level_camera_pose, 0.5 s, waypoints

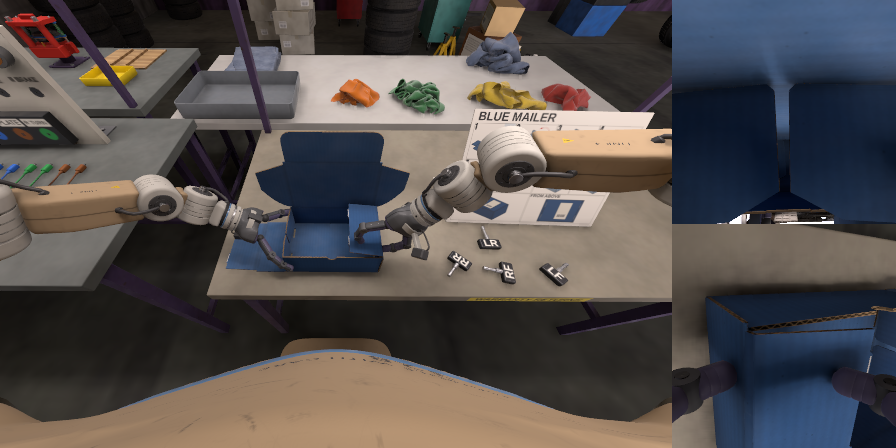R 85 470 264, -54 84 0, -84 -54 -1, 55, tips 0 -36 134, 0 36 133. L -110 513 308, 81 58 -1, 1 0 100, 126, tips 0 84 139, 0 -83 139. Base. Head 0 55. Camera 550, 0 82 57, 100 0 0
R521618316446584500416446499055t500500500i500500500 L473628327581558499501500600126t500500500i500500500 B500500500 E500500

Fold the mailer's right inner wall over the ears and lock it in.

R521624316467594500406467499044t500504500i500491497 L473628327581558500500500600126t500485507i500526509
